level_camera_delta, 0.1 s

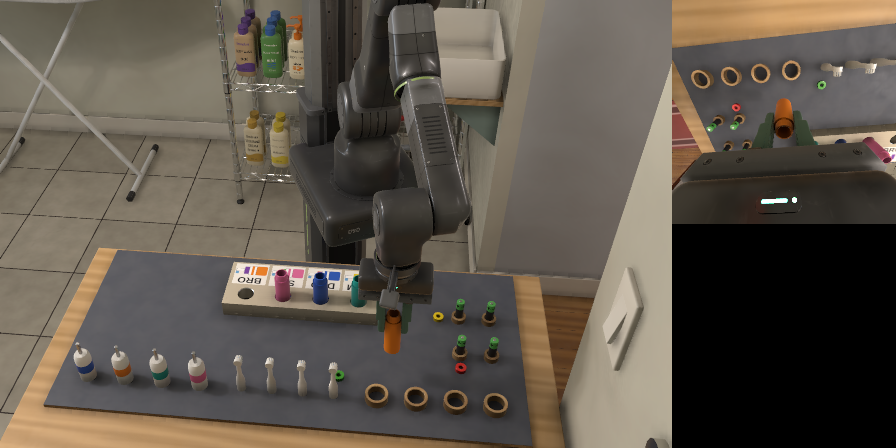R 87 888 785, 0 100 -1, -99 0 10, 26. Base. Camera 1026, 0 65 76, 100 0 0

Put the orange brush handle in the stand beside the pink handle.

R452491530500500501474 B500500500
